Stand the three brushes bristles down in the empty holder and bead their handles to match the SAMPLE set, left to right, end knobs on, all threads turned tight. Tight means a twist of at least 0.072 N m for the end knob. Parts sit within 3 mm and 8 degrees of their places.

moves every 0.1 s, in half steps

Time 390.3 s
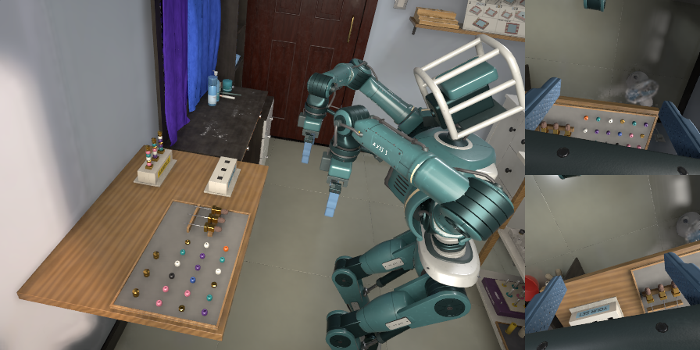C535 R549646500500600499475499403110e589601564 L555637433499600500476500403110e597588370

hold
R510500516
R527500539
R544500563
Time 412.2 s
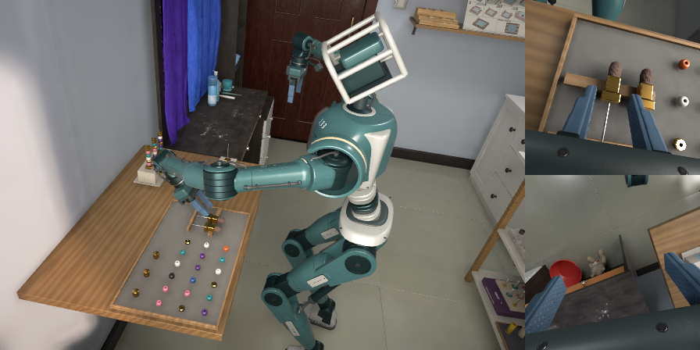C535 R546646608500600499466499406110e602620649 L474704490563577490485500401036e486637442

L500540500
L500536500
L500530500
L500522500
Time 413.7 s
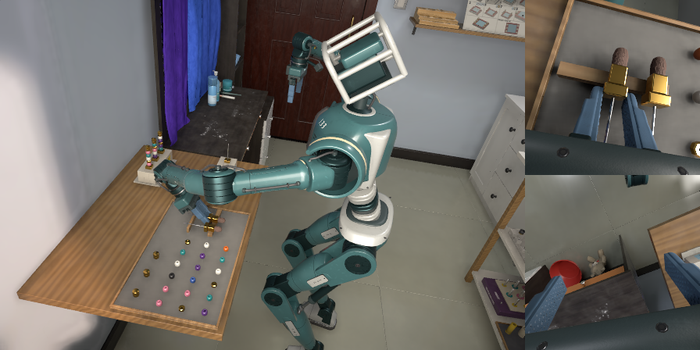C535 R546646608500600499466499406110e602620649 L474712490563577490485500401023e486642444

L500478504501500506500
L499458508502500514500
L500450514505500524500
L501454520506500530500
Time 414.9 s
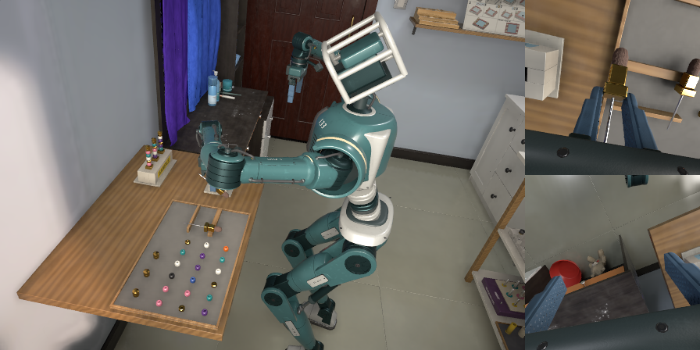C535 R546646608500600499466499406110e602620649 L476692510504600500485501401023e489624437

L513486557506500533500e493474537
L513488557506500535500e493470541
L511488555506500535500
L511486555506500533500
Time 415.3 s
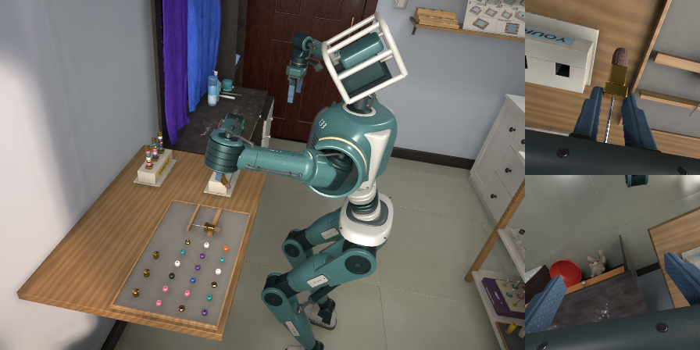C535 R546646608500600499466499406110e602620649 L479689523478597504485501401023e487618446

L511488555506500533500
L509490555506500535500
L509492555506500535500
L509494555506500533500
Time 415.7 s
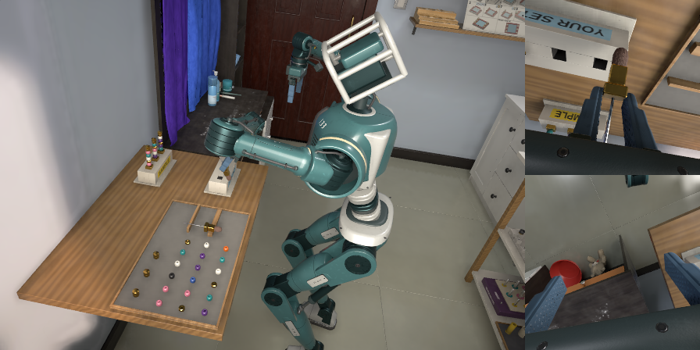C535 R546646608500600499466499406110e602620649 L481687535453588508484501401023e486615460

L509496557506500533500e505490584
L507498558506500535500
L505498558506500535500
L507500554506500533500
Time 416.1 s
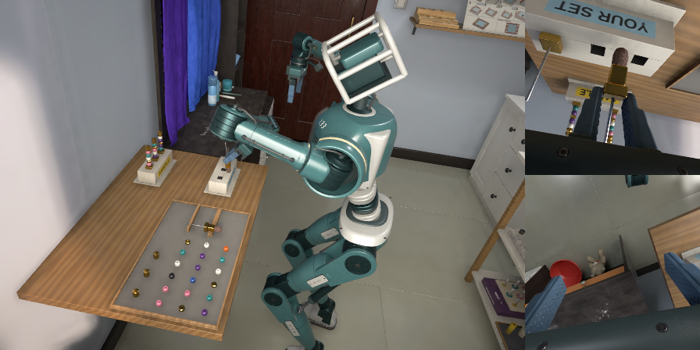C535 R546646608500600499466499406110e602620648 L483687547432573512484502401023e487614479

L505502544505500528500
L504502534504500520500
L502502518501500510500
hold
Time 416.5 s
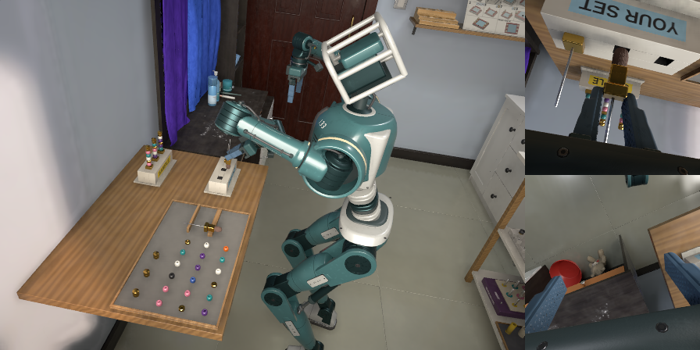C535 R546646608500600499466499406110e602620648 L483687553424563513485502401023e490617490

hold
hold
hold
L490502501
L478504501e499496494
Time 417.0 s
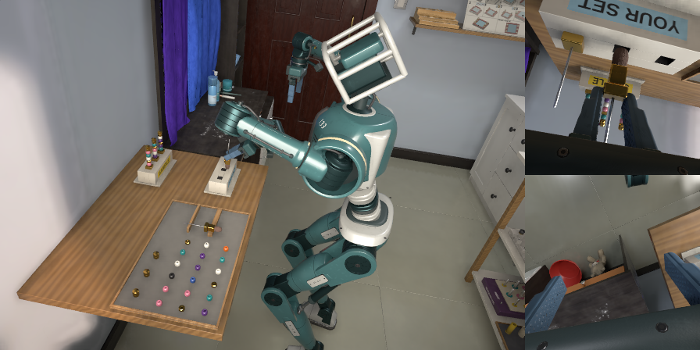C535 R546646608500600499466499406110e602620649 L482687553424564513484501401023e490617490

L478504501
L484504502
L492518501503500496500
L496530499507500491500
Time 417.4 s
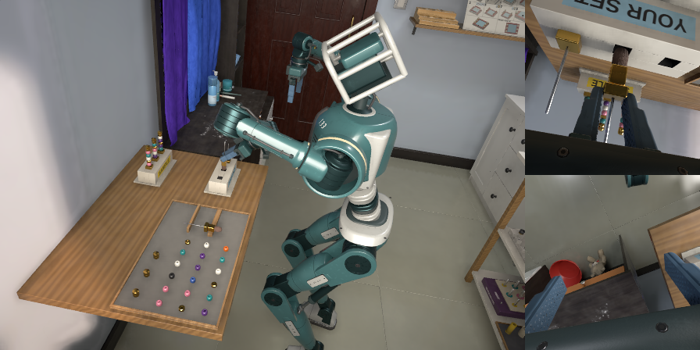C535 R546646608500600499466499406110e602620649 L479690554425565514485504401023e489617489

L500530500505502491500
L502524500
L502518502
L502516502
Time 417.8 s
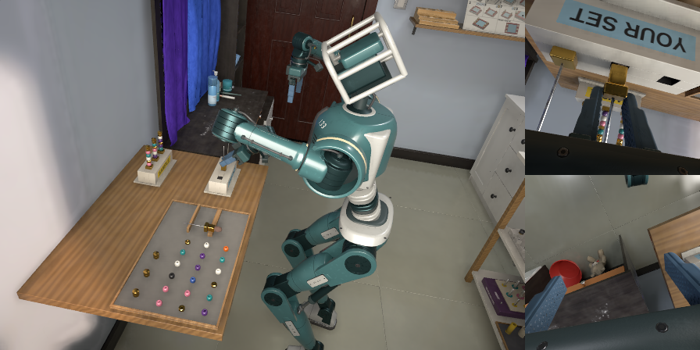C535 R546646608500600499466499406110e602620649 L479695554427567516484505401023e488621488

L502510500
hold
hold
L502508500497500504500
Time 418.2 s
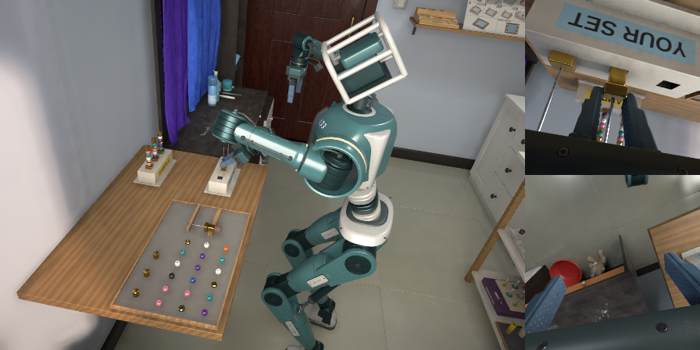C535 R546646608500600499466499406110e602620649 L479696554427566516484505401023e488622488

L502514500493500509500
L500518500495498507500e507506523
L500520500
hold
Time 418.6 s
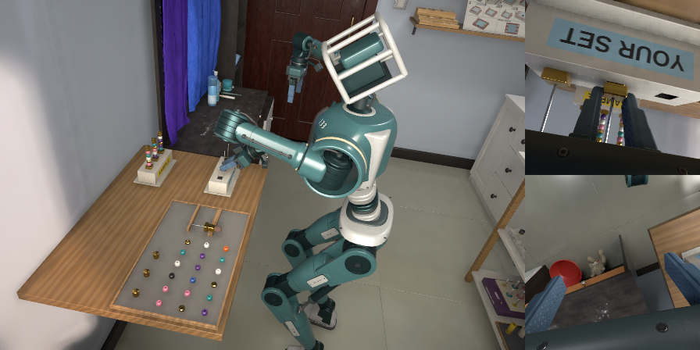C535 R546646608500600499466499406110e602620649 L479700554424564513485502401023e489624492

L500504500
hold
hold
L500502500500500500513
hold
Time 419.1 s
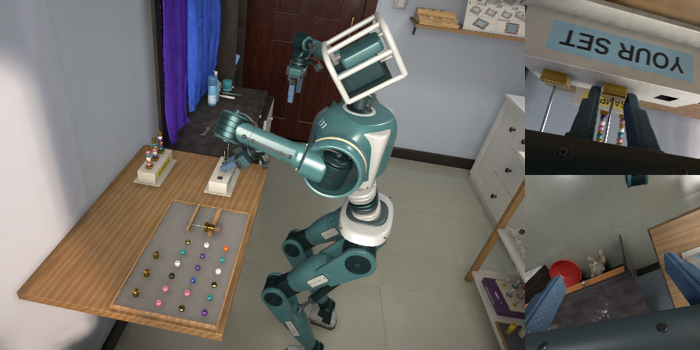C535 R546646608500600499466499406110e602620649 L479700554424564513485501401031e489624492

hold
hold
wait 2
L518482496500500498500
L533462494497500494500
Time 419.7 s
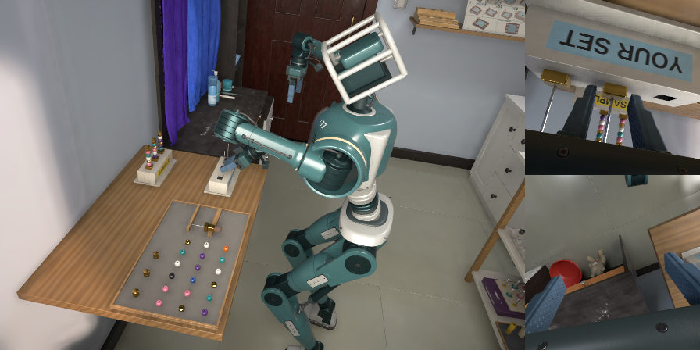C535 R546646608500600499466499406110e602620649 L480699553425564513484501401036e489624492

L537450493496500482500
L529448490494500470500
L517458478494500465500e491466443
L508472465494500465500e490476435
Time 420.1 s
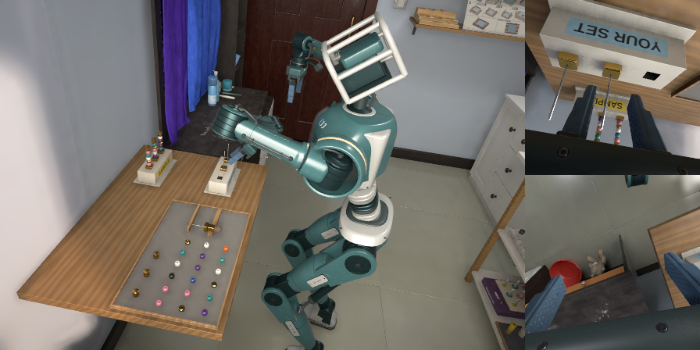C535 R546646608500600499466499406110e602620649 L487689551438578510484501401036e488617484

L498488450496500464500e486492417
L490500437496500464500e486504405
L485508429493500463500e490514403
L483510430493500463500e496516408
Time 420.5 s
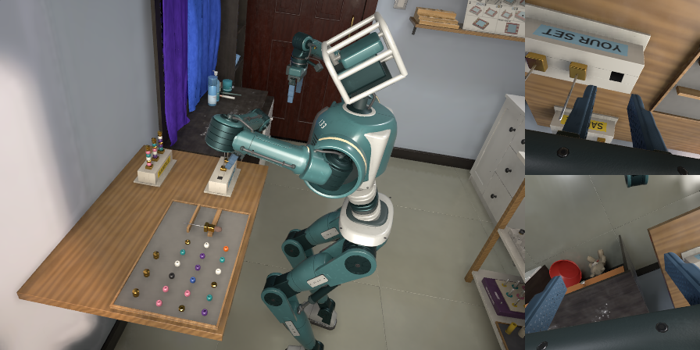C535 R546646608500600499466499406110e602620649 L485688538461592507484501401036e485617465

L483510430494500465500e501518413
L483508430494500465500e506518421
L483508430494498465500e509520428
L483506430494498465500e512520434
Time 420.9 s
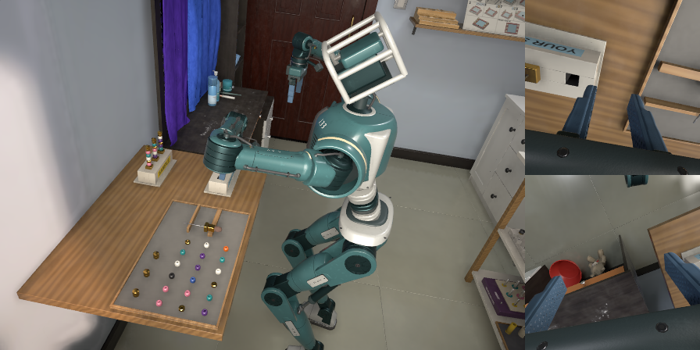C535 R546646608500600499466499406110e602620649 L482690522487599503485501401036e487621447

L485506429494500465500e513518444
L483506430494500465500
L483506430494500465500
L483508432494500465500
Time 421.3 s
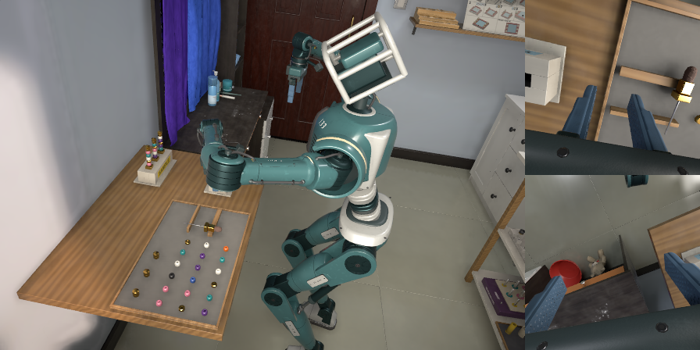C535 R546646608500600499466499406110e602620649 L478691506514599499485501401036e490625435

L486512433494500465500
L486516433494500465500
L484520436494502465500
L484524439494502465500
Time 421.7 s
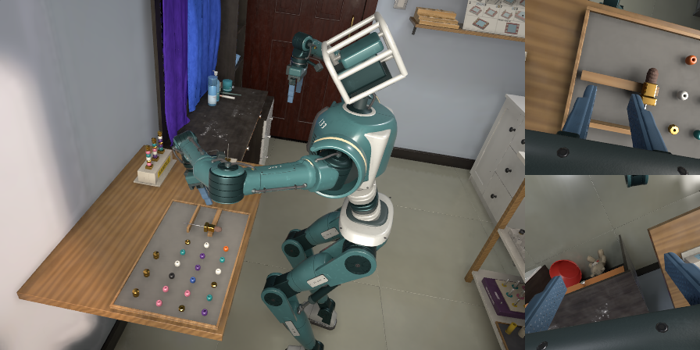C535 R546646608500600499466499406110e602620649 L475694492540591495485501401036e491631431

L487530441492500465500e493522511
Re498502500 L489532447492500469500e492520515
L491526459495500476500
L493518473496500482500
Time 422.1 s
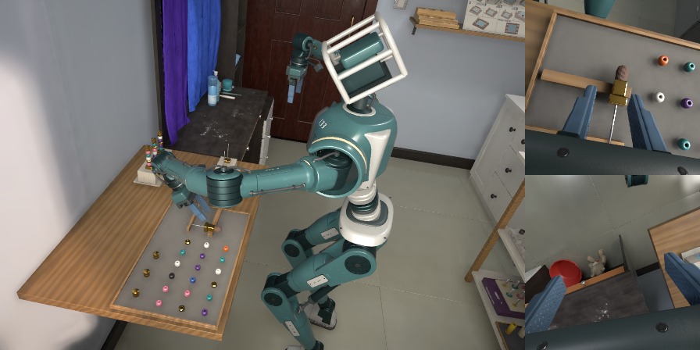C535 R546646608500600499466499406110e602621649 L472701480560579491485500401036e489636434

L496508486
hold
L500500498500500500500
hold
